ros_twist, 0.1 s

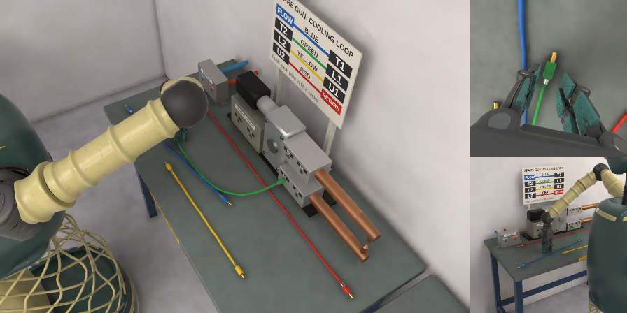R 645 56 33, -1 0 -100, 100 -3 -1, 36. Camera 228 -1034 1321, 34 54 -78, 85 -52 1

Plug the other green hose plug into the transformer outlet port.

twist: {linear: {x: -0.001, y: 0.003, z: -0.035}, angular: {x: 0.00, y: 0.00, z: 0.00}}
gripper: {position: 0.036}
